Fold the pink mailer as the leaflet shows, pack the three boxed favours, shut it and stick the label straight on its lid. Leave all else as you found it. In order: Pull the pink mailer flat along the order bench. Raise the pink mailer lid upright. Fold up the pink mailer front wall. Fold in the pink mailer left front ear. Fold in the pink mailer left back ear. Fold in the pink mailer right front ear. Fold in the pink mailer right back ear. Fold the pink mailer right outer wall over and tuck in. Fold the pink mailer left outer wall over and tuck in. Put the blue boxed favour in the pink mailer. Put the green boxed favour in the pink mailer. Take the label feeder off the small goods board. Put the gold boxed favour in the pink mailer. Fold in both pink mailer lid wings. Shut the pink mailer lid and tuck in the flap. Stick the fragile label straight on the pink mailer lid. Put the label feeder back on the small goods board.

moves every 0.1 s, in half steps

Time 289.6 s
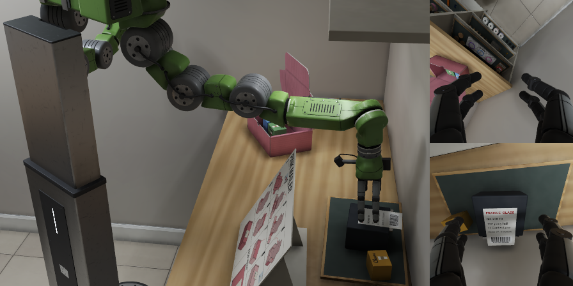C529 R600734589510599497527500596126t518426647i518574646m482574647r482426646e520665615 L448710808547588496456527586070t518543647i518457647m482457647r482543647e394680741

R497524500e503498500
R497550500
R496558501
R497548500
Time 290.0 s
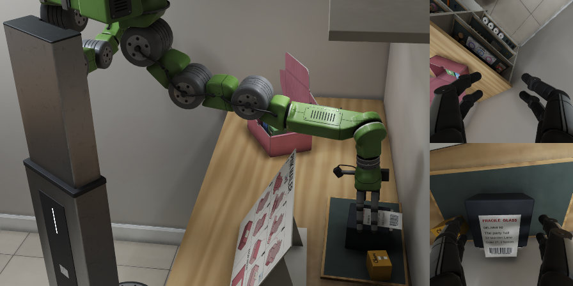C529 R600744590509600497527500596126t518426647i518574646m482574647r482426646e521666615 L448710808547588496456527586070t518543647i518457647m482457647r482543647e394679741

R497538500
R497530500
R497518500
R497504500
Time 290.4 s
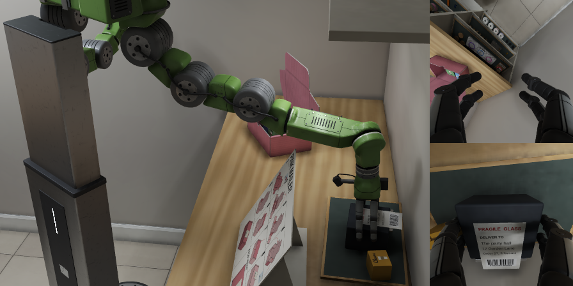C529 R600749589510599497527500596126t518425647i518574646m482574647r482426646e522668614 L448710808547588496456527586070t518543647i518457647m482457647r482543647e394679741

Rt500501500
hold
Ri500497500m500497500r500503500
Ri500495500m500495500r500505500
Ri500495500r500505500
Ri500495500m500496500r500505500
Ri500495500m500496500r500499500
Ri500495500m500496500r500499500
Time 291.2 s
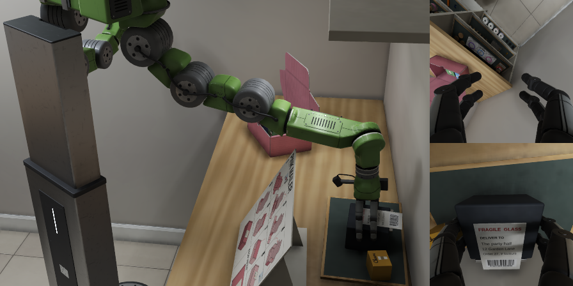C529 R600749589510599497527500596125t518426647i518566647m482568647r482431646e522668614 L448710808547588496456527586070t518543647i518457647m482457647r482543647e394679741

Ri500499500m500496500
Ri500501500m500496499
Rt500503501i500498501m500499500r500503501
Rt500517505i500476503m500479503r500525505
Rt500533506i500453499m500456501r500547503
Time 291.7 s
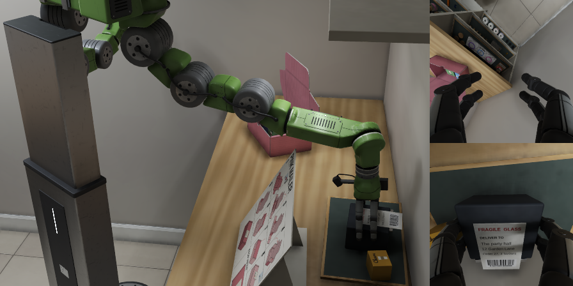C529 R600749589510599497527500596120t518428647i518564647m482564647r482432647e522668614 L448710808547588496456527586070t518543647i518457647m482457647r482543647e394679741

Rt500543504i500438492m500439493r500563496
Ri500438491m500438492
R497494503t500537503i500437491
R497492503i500439492m500439493e496508504
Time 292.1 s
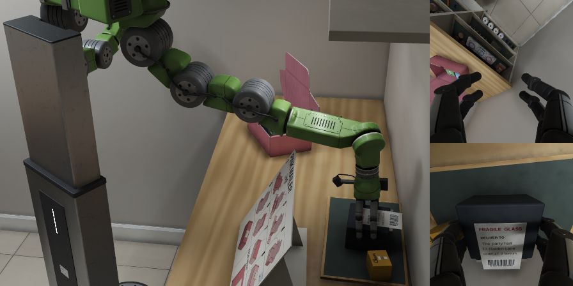C529 R600749589510599497527500596115t518433648i518563647m482563647r482434647e522668614 L448710808547588496456527586070t518543647i518457647m482457647r482543647e394679741

R499488501e494510505
R497482503e496508504
R497478503e497500503
R499476501e500494503
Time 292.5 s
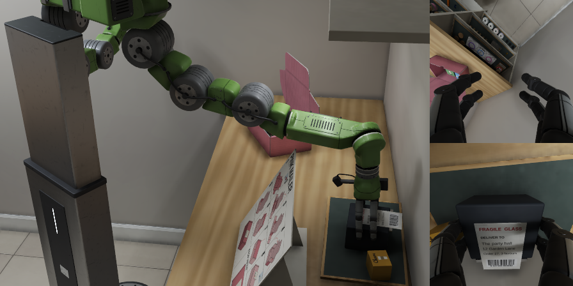C529 R600749589509600498527500596115t518433648i518564647m482563647r482434647e521670615 L448710808547588496456527586070t518543647i518457647m482457647r482543647e394680742

R499474501
R499472501
R499472501
Rt500538503m500440493
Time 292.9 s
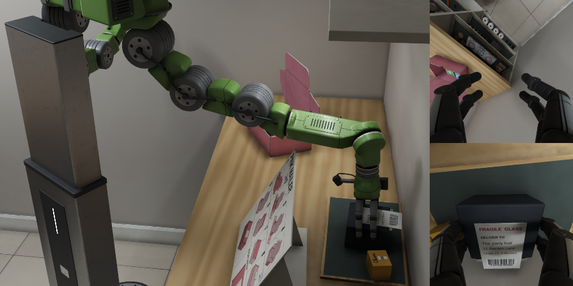C529 R600749590509600498527500596114t518433648i518564647m482564647r482435648e521670615 L448710808547588496456527586070t518543647i518457647m482457647r482543647e394680742

hold
hold
hold
hold
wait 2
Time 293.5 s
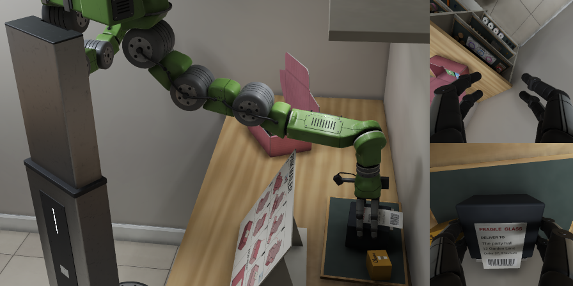C529 R600748589509600497527500596114t518434648i518564647m482564647r482435648e521670615 L448710808547588496456527586070t518543647i518457647m482457647r482543647e394680741

R491472505
R487466512
R484462518499498499500
R479466525499492499500
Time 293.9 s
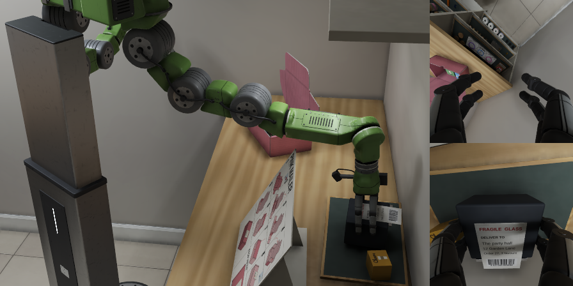C529 R599746591509600497526500596114t518434648i518564647m482564647r482435648e519671616 L448710808547588496456527586070t518543647i518457647m482457647r482543647e394680741

R476456542500480497500
R473462556501468499500
R470472564501462499500
R468482566500460500500
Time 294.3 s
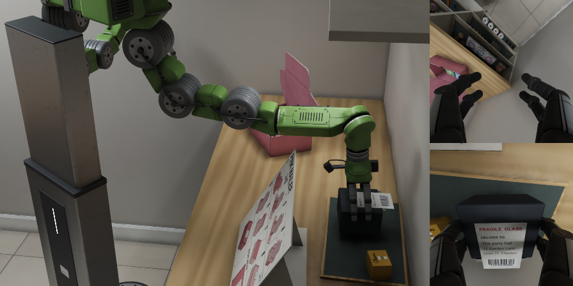C529 R595742600510599499510500599114t518434648i518564647m482564647r482435648e512676622 L448710808547588496456527586070t518543647i518457647m482457647r482543647e394680741

R470482564500462500500
R471480563501462499500
R467482553501460499500
R465482544500460500500
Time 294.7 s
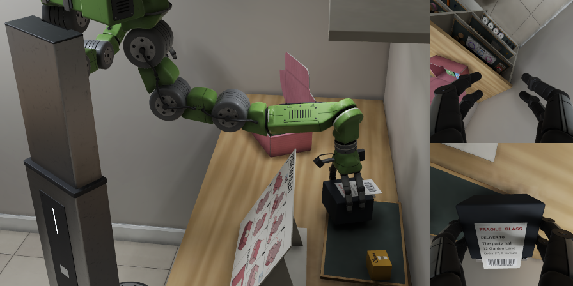C529 R589743614510599502478500598114t518434648i518564647m482564647r482435648e506681627 L448710808547588496456527586070t518543647i518457647m482457647r482543647e394680741

R463480537499462499500
R463482537501462499500
R462484536501462499500
R463482537500462500500
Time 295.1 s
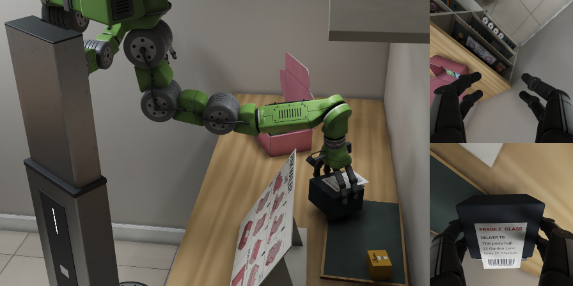C529 R582742622509599505452500588114t518434648i518564647m482564647r482435648e499684630 L448710808547588496456527586070t518543647i518457647m482457647r482543647e394680741

R463482537500462500500
R464482534501462499500
R462484536501460499500
R462484536500460500500
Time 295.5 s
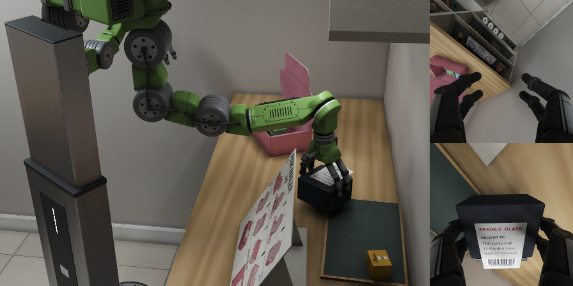C529 R576742629508599507432500573114t518434648i518564647m482564647r482435648e493687633 L448710808547588496456527586070t518543647i518457647m482457647r482543647e394680741

R462484536500462500500
R462482533500462500500
R458484526501462499500
R456484520501462499500
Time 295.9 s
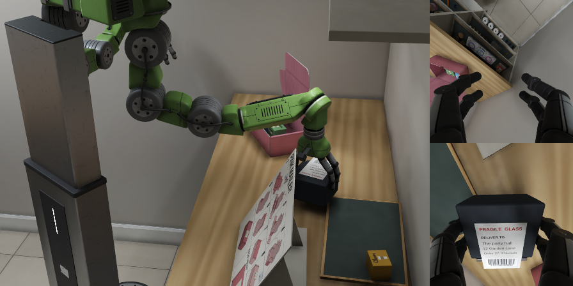C529 R569742636505600508414500551114t518434648i518564647m482564647r482435648e487689635 L448710808547588496456527586070t518543647i518457647m482457647r482543647e394680741

R451486515501462501500
R451486515501462501500
R451488515500462500500
R453488517500462500500
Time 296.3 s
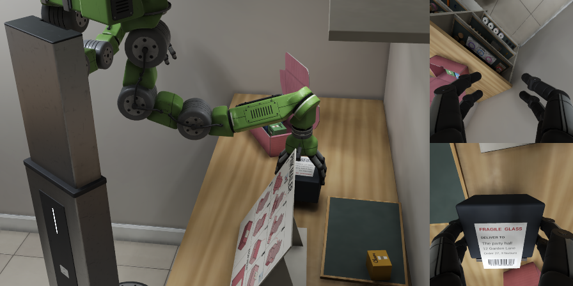C529 R559743640502599510402500522114t518434648i518564647m482564647r482435648e480692636 L448710808547588496456527586070t518543647i518457647m482457647r482543647e394680741

R456488514500464500500
R463490513500468500500
R474500508500482500500
R489508502
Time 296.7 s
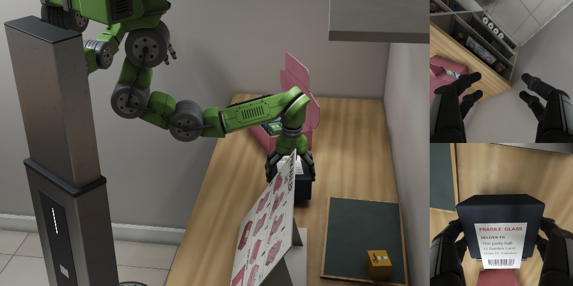C529 R552744643500600510400500500114t518434648i518564647m482564647r482435648e475693637 L448710808547588496456527586070t518543647i518457647m482457647r482543647e394680741

R496510498
R499504499501500499500
R496498498
R494494500
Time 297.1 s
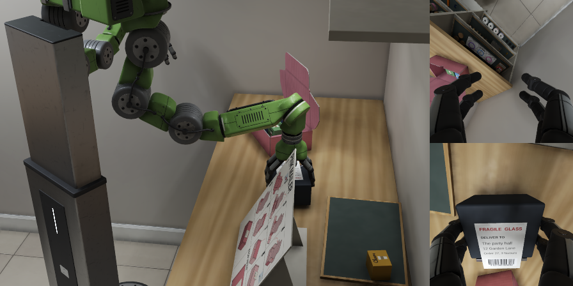C529 R552749643500599511400500499114t518434648i518564647m482564647r482435648e475695637 L448710808547588496456527586070t518543647i518457647m482457647r482543647e394680741

R494494500
R494494500
R496494498
R496494498
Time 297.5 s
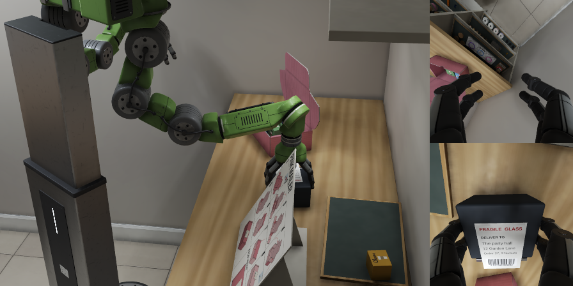C529 R552751643500599510400500500114t518434648i518564647m482564647r482435648e474696637 L448710808547588496456527586070t518543647i518457647m482457647r482543647e394680741

hold
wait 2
R494488503
R494490503
R494492500
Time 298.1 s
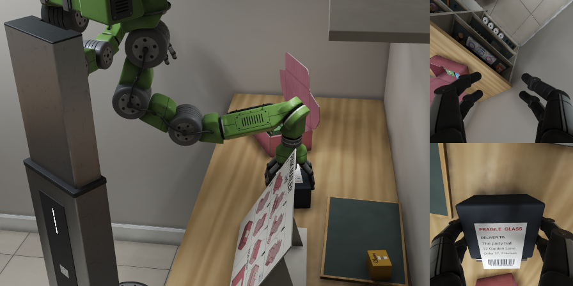C529 R552751643500599511400500500114t518434648i518564647m482564647r482435648e475696637 L448710808547588496456527586070t518543647i518457647m482457647r482543647e394680741

R494494500
hold
R493494501
hold
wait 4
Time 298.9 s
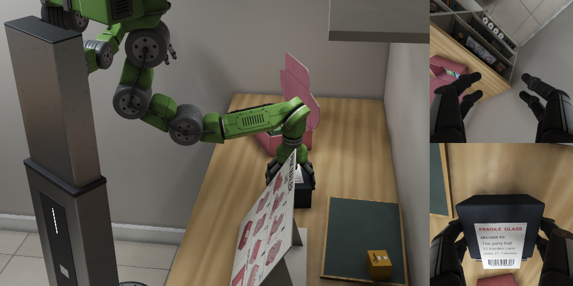C529 R552751643500599511400500500114t518433648i518564647m482564647r482435648e475696637 L448710808547588496456527586070t518543647i518457647m482457647r482543647e394680741

R494484500
hold
hold
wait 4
R494484500
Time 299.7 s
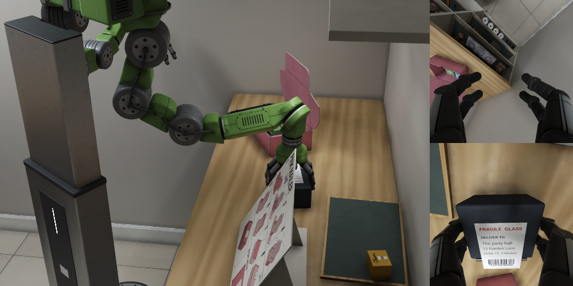C529 R552751643500599511400500500114t518434648i518564647m482564647r482435648e475696637 L448710808547588496456527586070t518543647i518457647m482457647r482543647e394680741

R494496500t500527504i500455499m500456500r500543501
Rt500508502i500487502m500487502r500513503
Rt500499500i500500501m500501500r500499500
Rt500499500i500501500m500501500r500499500
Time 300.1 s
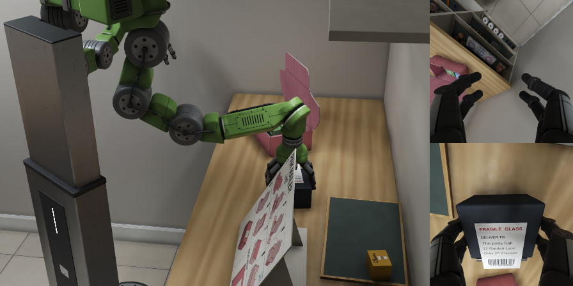C529 R552751643500599511400500500118t519431648i518566647m482565647r482433647e475696637 L448710808547588496456527586070t518543647i518457647m482457647r482543647e394680741

Rt500499500i500501500m500501500r500499500
Rt500499501i500501501m500501501r500498501
Rt500498500i500507500m500506500r500496500
Rt500497500m500507500r500496500
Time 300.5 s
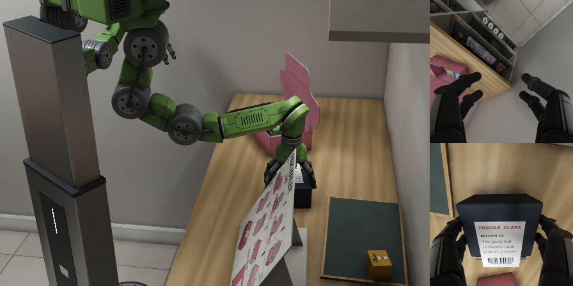C529 R552751643501599511400501500126t519427647i518571647m482570647r482428647e475696637 L448710808547588496456527586070t518543647i518457647m482457647r482543647e394680741

Rr500496500
Rt500498500r500498500
R497496500t500500499
R497480500
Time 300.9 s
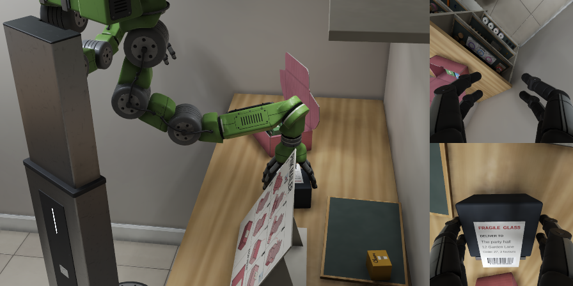C529 R552750643500599511400500500126t518425647i518574647m482574647r482426647e475696637 L448710808547588496456527586070t518543647i518457647m482457647r482543647e394680741

R496460498
R497446497500502500500r500500499
R507444496500508500500
R533458488503526500500t500500501
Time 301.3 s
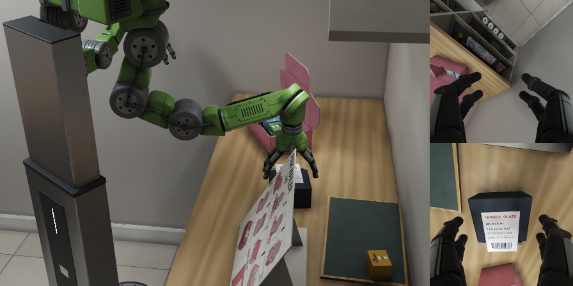C529 R553740643501599511400501504126t518426646i518574647m482574647r482426647e476692637 L448710808547588496456527586070t518543647i518457647m482457647r482543647e394680741

R557472479503544500500
R569480474503552497500
R570482472502552496500
R569482474502552496500
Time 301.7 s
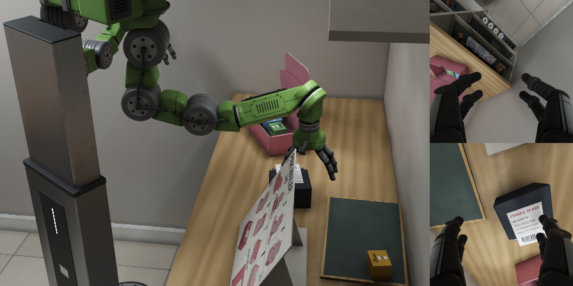C529 R566737638506599511407501535126t518426647i518574647m482574647r482426646e486688635 L448710808547588496456527586070t518543647i518457647m482457647r482543647e394680741

R567482475502554496500
R567480475503554494500
R566482468503552494500
R561490448502552496500
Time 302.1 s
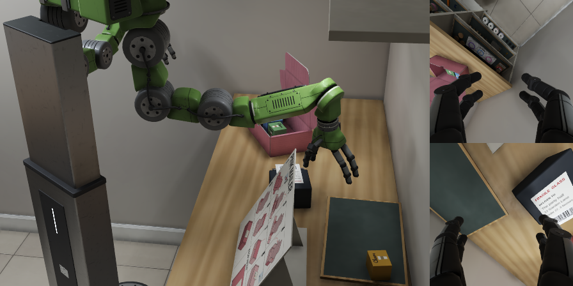C529 R580733633512599510427502568126t518426647i518574647m482574647r482426646e497683633 L448710808547588496456527586070t518543647i518457647m482457647r482543647e394680741

R557500430502552496500
R558502418502554496500
R558502415503554494500
R556502417503552494500
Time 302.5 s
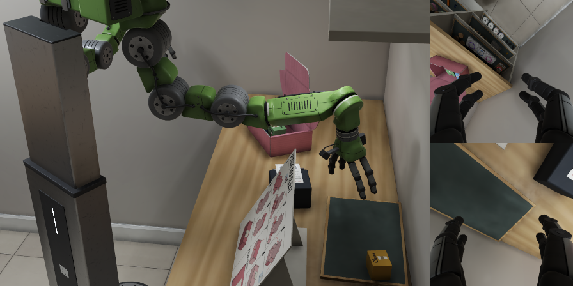C529 R593733617517598506458501591126t518426647i518574647m482574647r482426646e507678627 L448710808547588496456527586070t518543647i518457647m482457647r482543647e394680741

R555504418502552496500
R556502420502552496500
R552500427502548496500
R530498453499530496500
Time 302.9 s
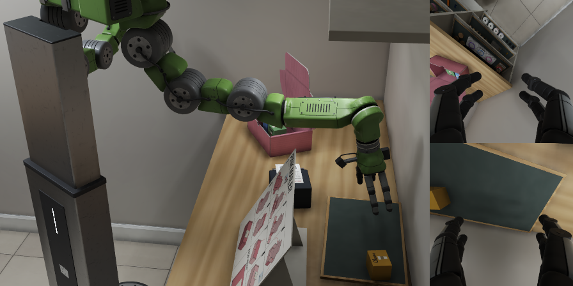C529 R605734601520598502493499600126t518426647i518574647m482574647r482426646e518669619 L448710808547588496456527586070t518543647i518457647m482457647r482543647e394680741

R508498482
hold
hold
hold
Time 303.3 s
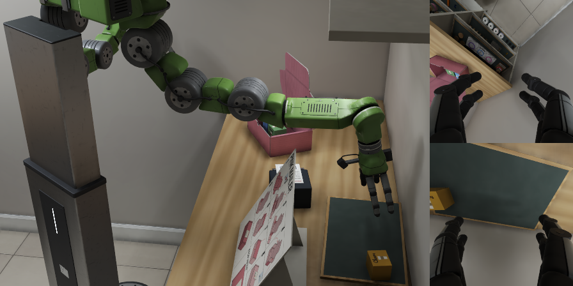C529 R607734598521598500498500600126t518426647i518574647m482574647r482426646e519669619 L448710808547588496456527586070t518543647i518457647m482457647r482543647e394680741

hold
R500500500
hold
hold
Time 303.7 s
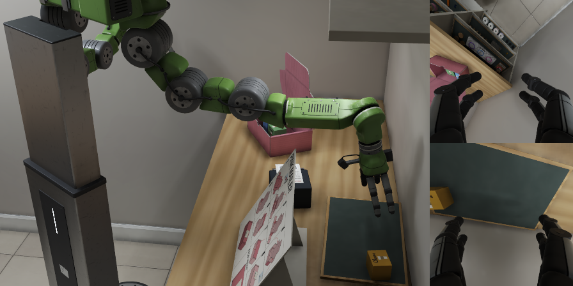C529 R607735598521598500498500600126t518426647i518574647m482574647r482426646e519669619 L448710808547588496456527586070t518543647i518457647m482457647r482543647e394680741

hold
hold
R497498500 B497498500
B488491500
B475482500
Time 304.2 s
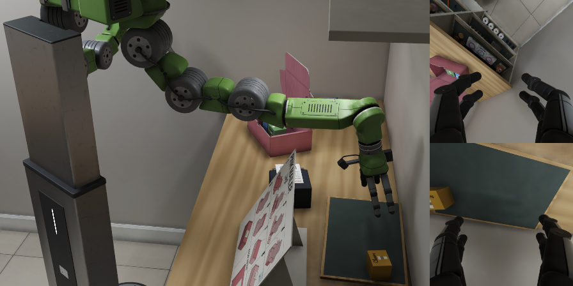C529 R607735597521598499498501600126t518426647i518574647m482574647r482426646e519669617 L448711807547588496456528586070t518543647i518457647m482457647r482543647e394680739

B463474500
B455468500
B451465500
B450464500
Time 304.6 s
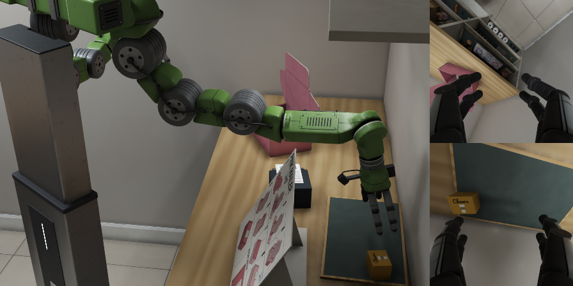C529 R603734575521598500498500600126t518426647i518574647m482574647r482426646e515669595 L444709784547588496456527586070t518543647i518457647m482457647r482543647e390680718

B453467501
B460472501
B471479500
B483487500
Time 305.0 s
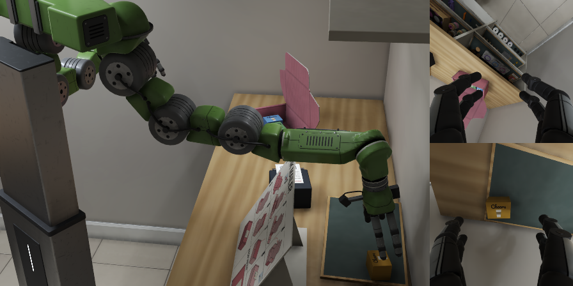C529 R600735554521598500497500600126t519426647i518574647m482574647r482426646e512669575 L440709763547588497456527586070t518543647i518457647m482457647r482543647e387680698

hold
hold
hold
hold
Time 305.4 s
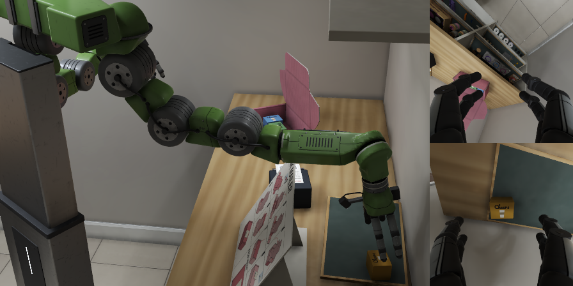C529 R600735553521598500497501600126t518426647i518574647m482574647r482426646e512669574 L440710762547588496456527585070t518543647i518457647m482457647r482543647e387680696

hold
hold
hold
hold
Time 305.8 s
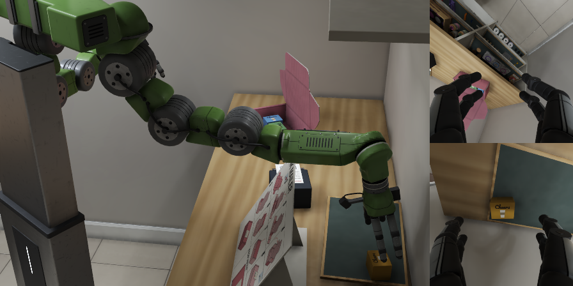C529 R600735553521598500498500600126t518426647i518574647m482574647r482426646e512669573 L440709762547588497456527586070t518543647i518457647m482457647r482543647e386680696

hold
R497496506500500500500
hold
R496498498
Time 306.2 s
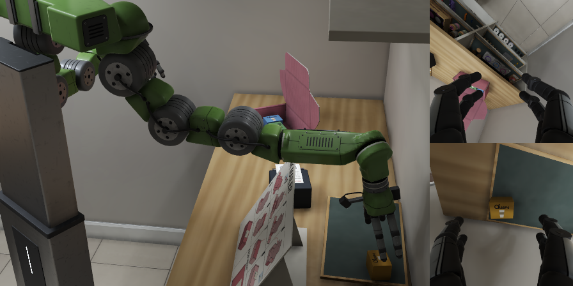C529 R600735553521598500497500600126t518426647i518574647m482574647r482426646e512669573 L440710763547588496456527585070t518543647i518457647m482457647r482543647e387680696

hold
R497498497
hold
Rt500502500i500499500m500499500r500502500e501488501
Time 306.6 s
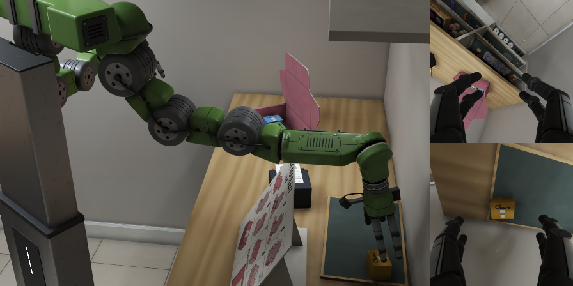C529 R600735553521598500498500600126t518426647i518574647m482574647r482426646e512669573 L440710762547588496456527586070t518543647i518457647m482457647r482543647e386680696

R497510503t500507500i500493500m500493500r500507500
R497526500t500512500i500488500m500488500r500512500
R494542500500500503500t500511500i500489500m500489500r500512500
R497540500t500508500i500489500m500489500r500512500
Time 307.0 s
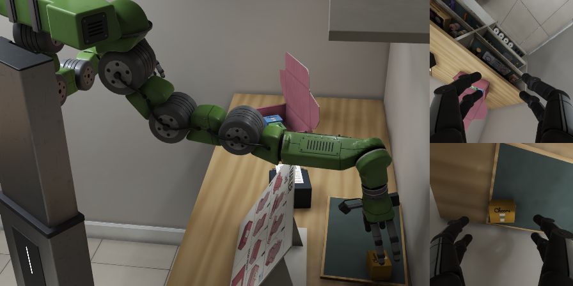C529 R600740553520598500497500600109t518437647i518562647m482563647r482438647e513668573 L440710762547588496456527586070t518543647i518457647m482457647r482543647e386679695

R497542500t500506500i500489500m500489500r500512500
R497542500500500500500t500505500i500490500m500490500r500505500
R496540501t500506499i500496499m500496499r500505500
R496536501500502500500t500507499i500497500m500497500r500503500
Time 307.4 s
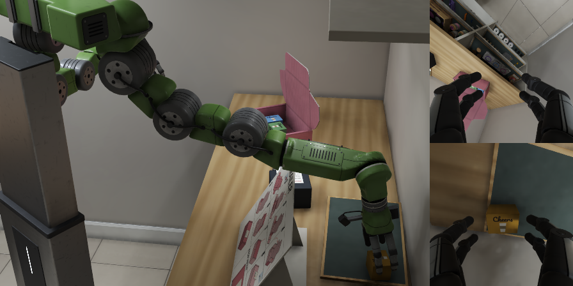C529 R600749553519598500497500600091t518445647i518551647m482551647r482447647e515670573 L440710762547588496456527586070t518543647i518457647m482457647r482543647e386679695

R496532501t500501500i500491500m500491500r500511500
R497526500t500496500i500499500m500499500r500501500
R497518500500500500500t500502500r500499500
Ri500503500m500503500
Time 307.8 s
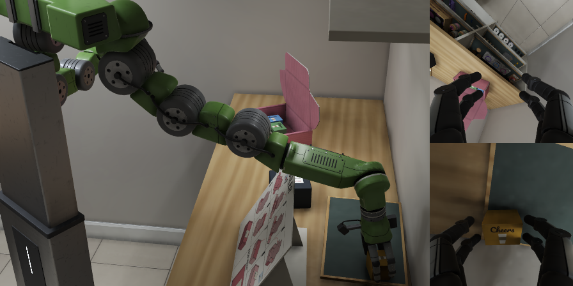C529 R600755553519598500498500600086t518445647i518548647m482548647r482453647e517669572 L440710762547588496456527586070t518543647i518457647m482457647r482543647e386679695

R497498500
hold
hold
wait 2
R494496500
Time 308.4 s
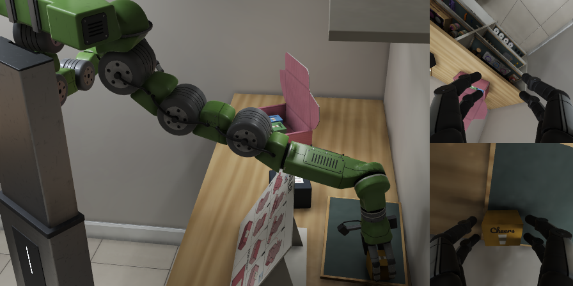C529 R600756553519598500498500600084t518450647i518550647m482550647r482450647e517669572 L440710762547588496456527586070t518543647i518457647m482457647r482543647e386679695

hold
hold
hold
Rt500505500i500496500m500497500r500504500
Rt500506500i500495500m500495500r500505500
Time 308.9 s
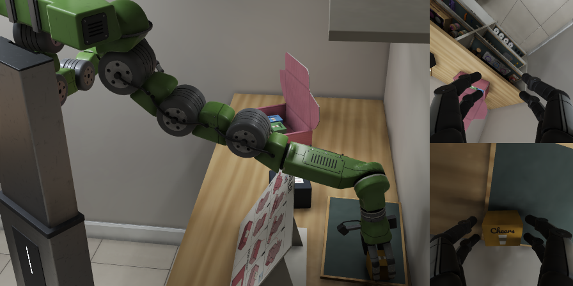C529 R599756553518598500498500600082t518451647i518549647m482549647r482451647e517670572 L440710762547588496456527586070t518543647i518457647m482457647r482543647e386679695

Rr500505500
Ri500495500m500495500r500505500
Ri500495500m500495500r500505500
Rt500501500i500495500m500495500r500505500
